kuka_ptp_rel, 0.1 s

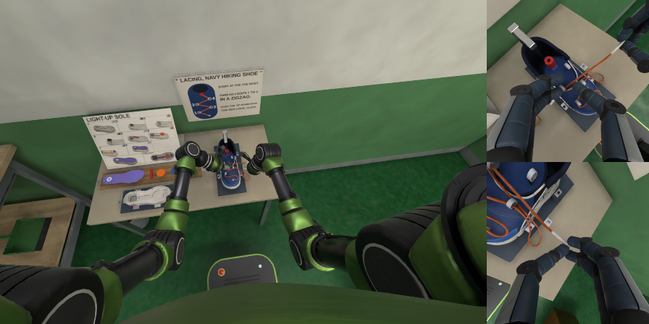R joints -9 4 89 20 -87 44, 574 -128 153, 58 -7 -81, 60 -64 48, 0, tips 0 -7 145, 12 8 146, -12 2 145. L joints -10 12 78 45 -89 33, 591 11 175, 50 -38 -78, -75 -64 -17, 13, tips 0 16 145, 12 -15 147, -12 -15 147. Torso joints 834. Base. Head -8 60. Camera 100 -9 1003, 49 -7 -87, -14 -99 0

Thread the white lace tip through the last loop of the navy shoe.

R: PTP_REL {A1 0.71, A2 -0.41, A3 0.61, A4 0.07, A5 -0.44, A6 -0.60}
L: PTP_REL {A1 -0.06, A2 0.24, A3 -0.14, A4 -0.11, A5 -0.39, A6 0.49}
L: GRIP(13.0)
